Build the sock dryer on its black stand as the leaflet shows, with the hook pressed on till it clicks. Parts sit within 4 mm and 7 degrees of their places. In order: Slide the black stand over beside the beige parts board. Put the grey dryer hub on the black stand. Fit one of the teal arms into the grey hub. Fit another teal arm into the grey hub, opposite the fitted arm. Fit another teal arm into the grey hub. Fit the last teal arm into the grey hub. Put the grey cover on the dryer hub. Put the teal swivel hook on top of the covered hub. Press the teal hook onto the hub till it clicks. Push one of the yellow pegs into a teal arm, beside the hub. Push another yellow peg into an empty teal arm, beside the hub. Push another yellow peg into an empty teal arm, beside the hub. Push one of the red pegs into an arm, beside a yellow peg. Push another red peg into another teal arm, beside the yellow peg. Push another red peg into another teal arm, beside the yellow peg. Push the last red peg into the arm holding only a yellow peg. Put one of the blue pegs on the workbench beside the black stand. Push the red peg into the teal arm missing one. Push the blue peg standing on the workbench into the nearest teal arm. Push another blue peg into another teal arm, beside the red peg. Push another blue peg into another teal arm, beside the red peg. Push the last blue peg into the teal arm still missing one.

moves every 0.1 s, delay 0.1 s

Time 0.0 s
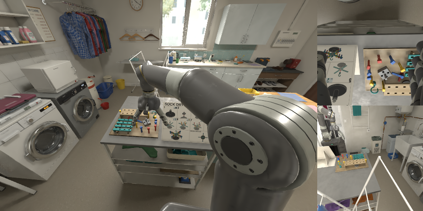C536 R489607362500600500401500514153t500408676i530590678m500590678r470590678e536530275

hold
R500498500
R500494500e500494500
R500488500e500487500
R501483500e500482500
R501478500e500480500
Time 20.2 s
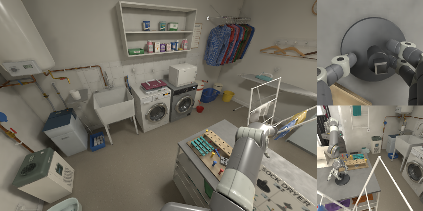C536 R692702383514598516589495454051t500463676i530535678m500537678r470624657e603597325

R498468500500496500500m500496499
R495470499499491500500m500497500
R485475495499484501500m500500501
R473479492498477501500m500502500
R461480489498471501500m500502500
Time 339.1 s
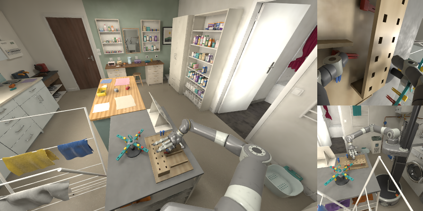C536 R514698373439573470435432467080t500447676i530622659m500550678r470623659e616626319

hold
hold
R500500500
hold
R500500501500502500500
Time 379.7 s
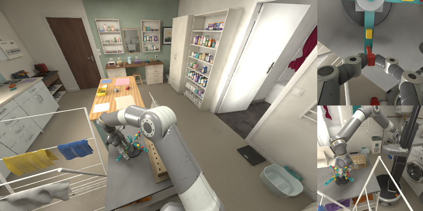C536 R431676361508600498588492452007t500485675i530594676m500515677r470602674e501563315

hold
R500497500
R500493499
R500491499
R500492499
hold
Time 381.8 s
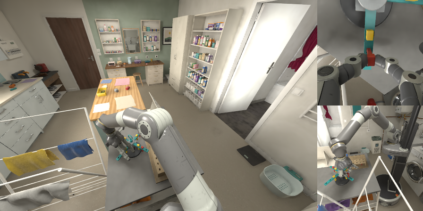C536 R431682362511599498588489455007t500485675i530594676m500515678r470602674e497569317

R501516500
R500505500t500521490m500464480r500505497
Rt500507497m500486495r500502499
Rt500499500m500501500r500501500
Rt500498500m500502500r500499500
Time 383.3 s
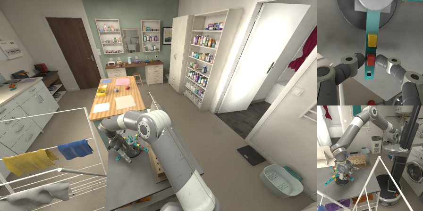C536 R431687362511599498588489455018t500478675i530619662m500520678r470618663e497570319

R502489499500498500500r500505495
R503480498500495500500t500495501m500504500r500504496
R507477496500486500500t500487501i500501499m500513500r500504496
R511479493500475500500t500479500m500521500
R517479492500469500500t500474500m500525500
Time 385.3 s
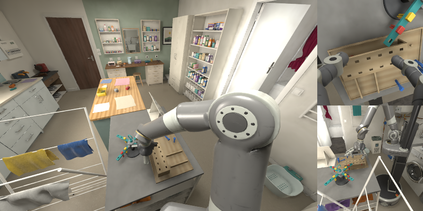C536 R484669349493597523480476595079t500448676i530623658m500550678r470625657e545533287

R524505499505476502500e507493480
R521504499505480502500e510496488
R518504499504482502500e515499495
R518504500503482502500e520502500
R518505500503482503500e527504504
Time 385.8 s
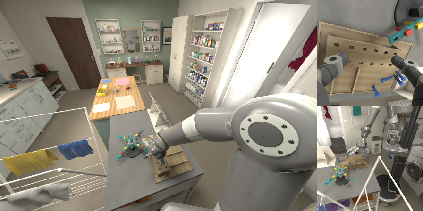C536 R496672348478594526444466576079t500448676i530623658m500550678r470625657e552531280

R517506500503482503500e535507508
R518506500503482503500e542511510
R518506500503482504500e547515511
R518507500503480505500e555521512
R519510501504477507500e565531513
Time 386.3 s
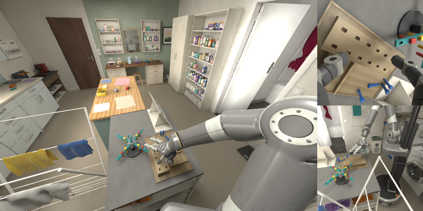C536 R506675348463590522424457549079t500448676i530623658m500550678r470625657e576539286

R520511502504476509500e568539511
R519512502503477510500e564545509
R516512502503478511500e555547509
R514512502502478511500e544546510
R514514503501477511500e534545514
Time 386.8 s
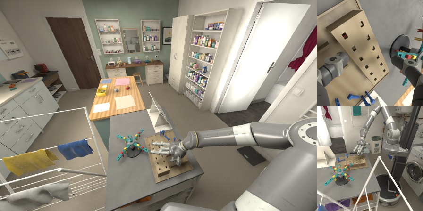C536 R516682349439579504421439507079t500448676i530623658m500550678r470625657e609563291

R513516503500477512500e528548518
R509517502499480510500
R504517501499486507500
R498516500499493503500
R494514498
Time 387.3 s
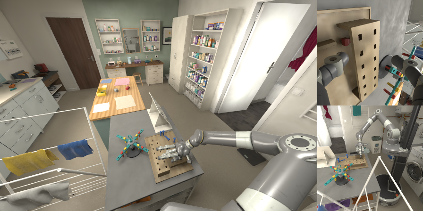C536 R519690349428568483434426484079t500448676i530623658m500550678r470625657e619584300

R495508498
hold
hold
hold
R497504498500499500500
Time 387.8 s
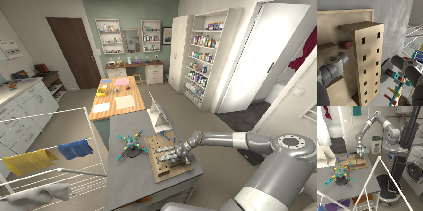C536 R518692349429568483434427484079t500448676i530623658m500550678r470625657e619585301

R494508495
R492508494501499500500
R492507495
R492505496
R492504497
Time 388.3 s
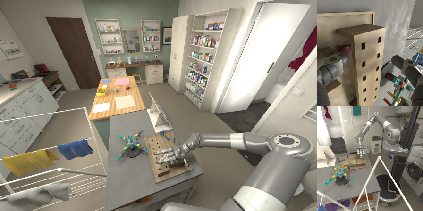C536 R514696346429568482434427483079t500448676i530623658m500550678r470625657e618588304

R492503497
R493503498
R495502498
R495502498
hold
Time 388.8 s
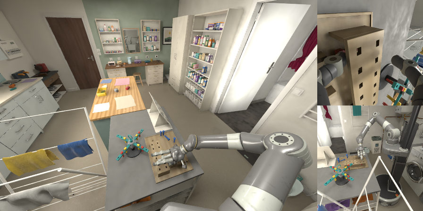C536 R511698345429568482434427483079t500448676i530623658m500550678r470625657e617588306

hold
R500501500
R500502500
R500503500
R500503500
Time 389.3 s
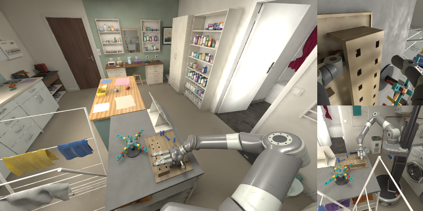C536 R510699345429568482434427483079t500448676i530623658m500550678r470625657e617589307

hold
Rt500497500
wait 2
Rt500496500
R499502501
R498502505t500495500
R496502510
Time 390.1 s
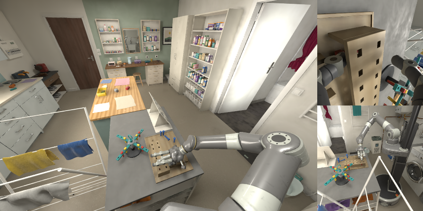C536 R510699346429569482434427483077t500450676i530623658m500550678r470625657e616589308

R495501512t500494500
R495501513t500493500
R496501513
R496502513t500493500
R496502513t500493500
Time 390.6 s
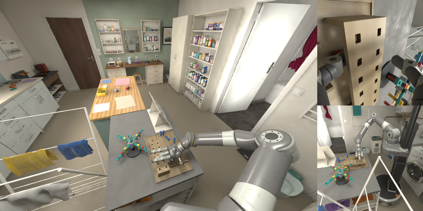C536 R507699353429568482434427483078t500449676i530623658m500550678r470625657e613591312

R496502513t500492500
R496502512
R497502510t500492500
R498502506t500492500
Rt500492500
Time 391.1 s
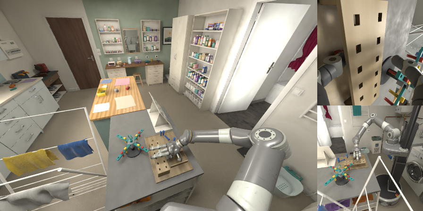C536 R506699357430569482434427483079t500448675i530623658m500550678r470625657e611592315

Rt500491500
hold
R500502501
R498502506
R496502512
R495503514
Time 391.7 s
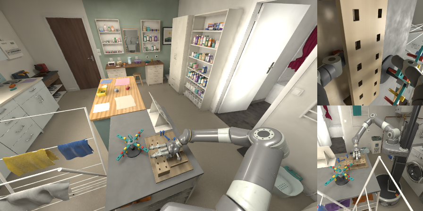C536 R505699360429569482434427483080t500447675i530623658m500550678r470625657e610593317

R495503515t500492501
R496503515500501501500
R496503515
R496503516
R498503516
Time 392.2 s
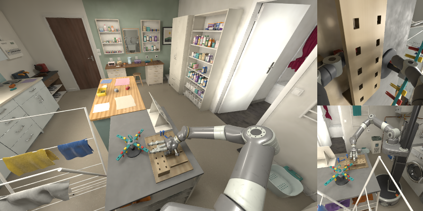C536 R503699369429568482434427483080t500448676i530623658m500550678r470625657e607595321

R502503515
R506503514500501501500
R508503513
R509503513
R510503513t500490500
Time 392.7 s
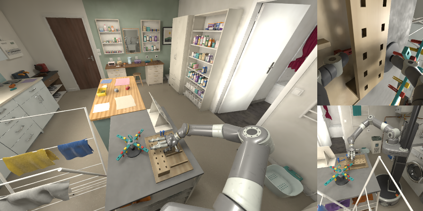C536 R505699375429568482434427484079t500448676i530623658m500550678r470625657e606597323

R510503513500501500500
R509503514
R509503513
R509503513500501500500
R510503513
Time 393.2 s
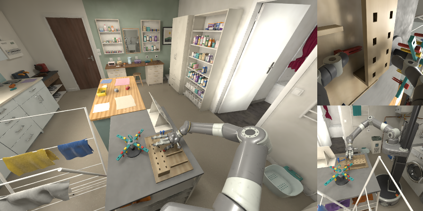C536 R510699382429568483434427485079t500448676i530623658m500550678r470625657e606599324

R510503513
R509503513501501501500
R508503512
R507503510500501500500
hold
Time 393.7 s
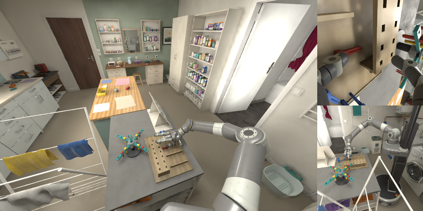C536 R514699388428568484434426486079t500448676i530623658m500550678r470625657e606601325

R501503502
hold
hold
hold
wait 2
R500498500
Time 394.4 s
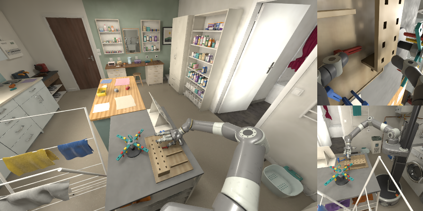C536 R515699388428568485433427486080t500448676i530623658m500550678r470625657e605601325

R501491500t500491500
R503483501
R504477501t500502500
R504479501t500506500
R503485501t500507500
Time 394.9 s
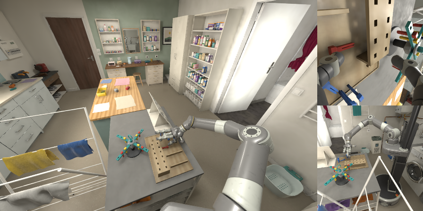C536 R516690388428568485433427486085t500442676i530623658m500550678r470625657e606596322

R502492501
hold
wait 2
Rt500499501m500502501
Rt500489503m500512502
Rt500478503m500526502
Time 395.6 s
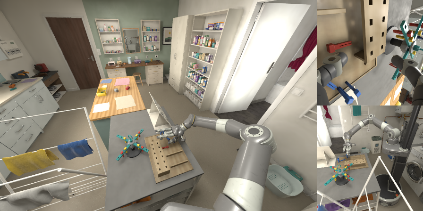C536 R517688388428568485434426486087t500444677i530623658m500554680r470625657e606595321

Rt500468500m500533499
R500499500t500471497m500527497
Rt500482497
R500500500t500491498
Rt500496499
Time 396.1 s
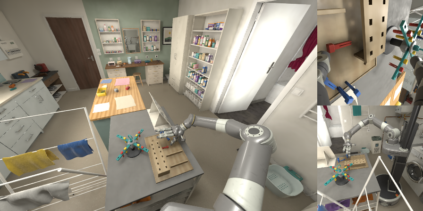C536 R517688389428568485434426486153t500409676i530623658m500589678r470625657e606594321

Rm500501500
R500499500501498499500t500508500m500491500
R500499500502494496500t500512500m500487500
R500498501503492494500t500511500m500489500
R499498501503491494500t500509499m500489499
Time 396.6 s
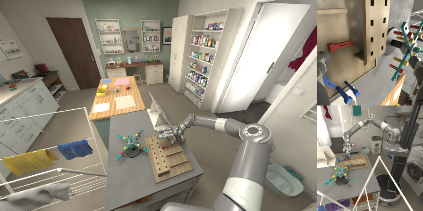C536 R517688389432571482432429481139t500417677i530623658m500579678r470625657e603592323

R500498501503491494500t500507499m500489500
R500498501504491494500t500507500m500488500
R500498500504491494500t500507500m500488500
R499499500504491494500t500507500m500488500
R500499501504491494500t500508500m500488500
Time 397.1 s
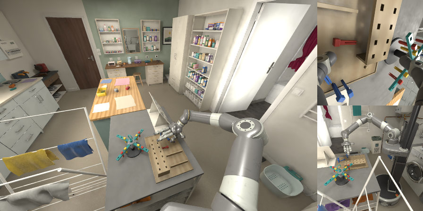C536 R517687389444579477429439464111t500428676i530623658m500562678r470625657e596587326

R500498501505491495500t500508499m500488500
R500498500505492495500t500509500m500488497
R500498499505491495500t500509500m500488491
R500499500505491495500t500510500m500487484
R500499500505491496500t500510500m500488486
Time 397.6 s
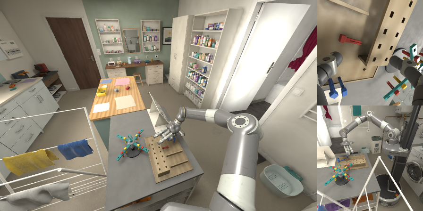C536 R518686389457587476432451445075t500441676i530623658m500539669r470625657e590583328

R501499500505491496500t500510499m500489491
R502500500505491496500t500511495m500490497
R502502501505490497500t500512489m500494499
R502504501504490497500t500512485m500496500
R501504500504490497500t500513486m500498500
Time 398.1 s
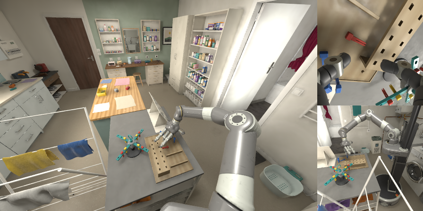C536 R519687389466591477441461430046t500457669i530623658m500526660r470625657e586580328

R501504500504490498500t500510492
R501504500504490498500t500507497
R501505500505490498500t500505500
R500504500505490499500t500501502
R501504500505490499500t500504500
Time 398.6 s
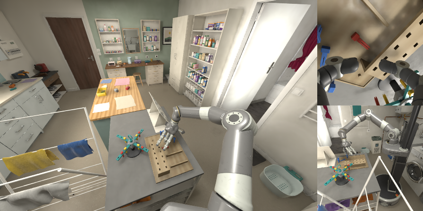C536 R519689389474594479454469417032t500470658i530623658m500525660r470625657e584579329

R501504500505490499500
R501504500505490499500
R501504500505490499500
R501505500505490499500
R501505500504490499500
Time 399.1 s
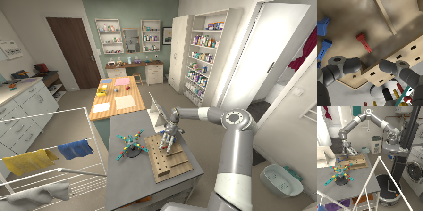C536 R520692390479596484472478407029t500473658i530623658m500525660r470625657e584579329

R501505500504490500500
R501505500505490500500
R501504499505491500500
R501503500505491500500
R501504500504492501500
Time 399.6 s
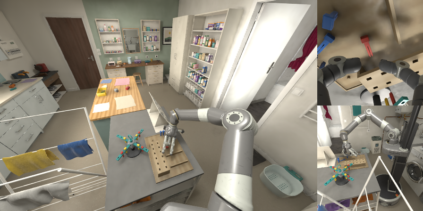C536 R521694390482598489490487401028t500473658i530623658m500525660r470625657e585578328

R501505500503493501500
R501507500501494500500
R501508500501495500500
R500508500501495500500
R501508500501495500500
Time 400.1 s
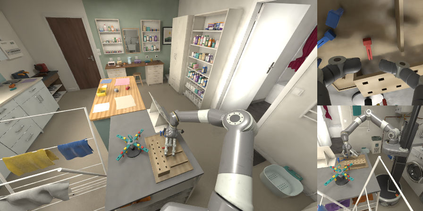C536 R521698390482598491503491400028t500473658i530623658m500525660r470625657e586581329

R500509500501495500500
R500509500501495500500
R500508500501495501500
R500508500501495501500
R500508500501495500500e502508503
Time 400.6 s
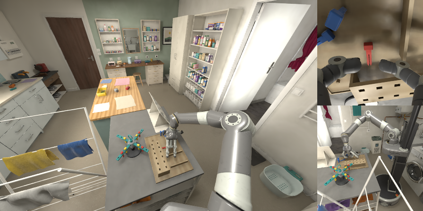C536 R521703390483598490513493401028t500473658i530623658m500525660r470625657e586584331

R499508500501496500500
R500507500501496500500
R500505500500497500500
R500502500500499500500
hold
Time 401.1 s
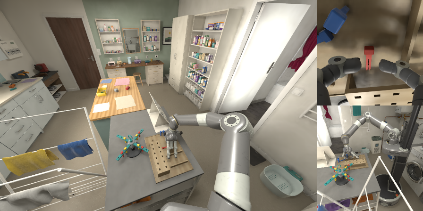C536 R521707390483598490520494402028t500473658i530623658m500525660r470625657e586587332

hold
R500507499
R499515499
R499517499
R500514500
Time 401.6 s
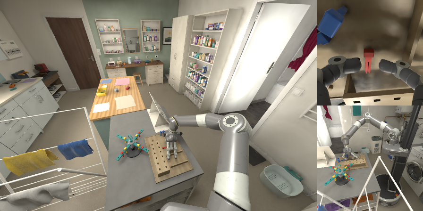C536 R521712389483598490520494402028t500473658i530623658m500525660r470625657e586589333

R500511500
R500509500
R500505500
hold
hold
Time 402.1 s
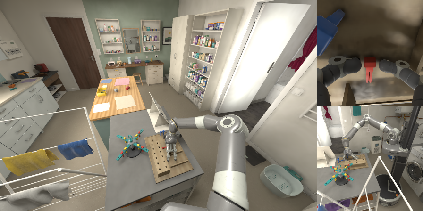C536 R521716390483598490520494402028t500474657i530623658m500525660r470625657e586592335

R500501499t500503501m500495500
hold
Rt500503500m500495500
Rt500503500m500495500
Rt500503500m500495500
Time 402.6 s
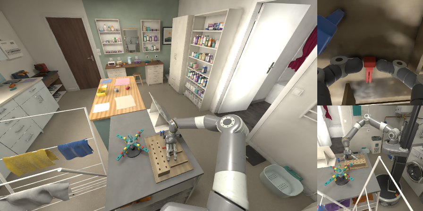C536 R521716390483598491520494402020t500476658i530623658m500519660r470625657e586592334

Rt500503500m500495500
Rt500499500m500498499
Rt500501499i500499500m500496497r500498502
Rt500503498i500495504m500493496r500493506
Ri500492507r500492507
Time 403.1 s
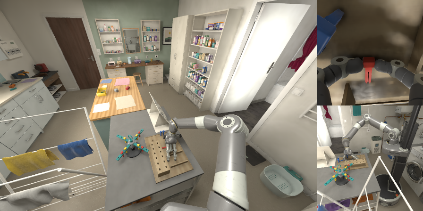C536 R521716389483598491520494402016t500477657i530619662m500516660r470623659e586592334

R500499500t500505498i500493505m500493497r500492507
R500497500i500494505m500493497r500492506
R500495501i500494505r500492506
R500493500i500492505r500493505
R500493500t500503499i500495503m500495498r500494504
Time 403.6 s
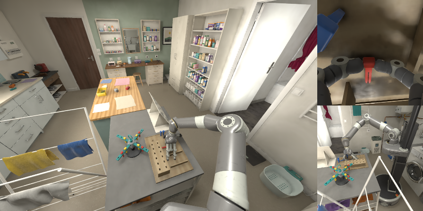C536 R521714389483598490520494402015t500478657i530609669m500516660r470610669e586590334

Rt500502500i500501499m500497499r500499500
Ri500508495r500502498
R500500500i500510493r500502498
Ri500509494r500499501
R502495500500501500500
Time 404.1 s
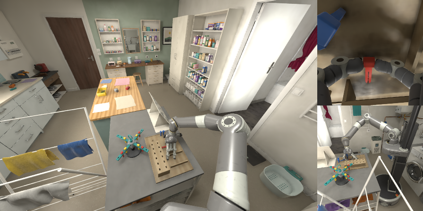C536 R521713389483598490520494402016t500477658i530609670m500517660r470609669e586590334

R504488501500503500500
R505479501500506500500r500501499
R504470500500509499500i500502499r500503498
R501468498500513497500m500496498r500502498
R498473496500517493500t500503499i500499500m500495498r500499500e488473491
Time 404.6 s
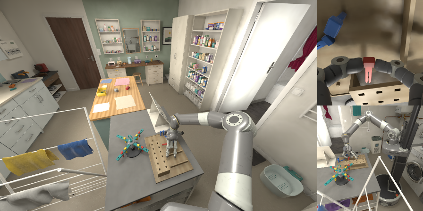C536 R522700389484599493505494400016t500477658i530614666m500517660r470610669e586580329

R495477496499521490500i500497502r500497502
R493481496498524488500t500504498i500493505m500494497r500493504
R493482495497526486500i500492505m500493497r500492504
R492483494496527486500t500505498i500493504m500492497r500494503
R491485494495527487500r500494503
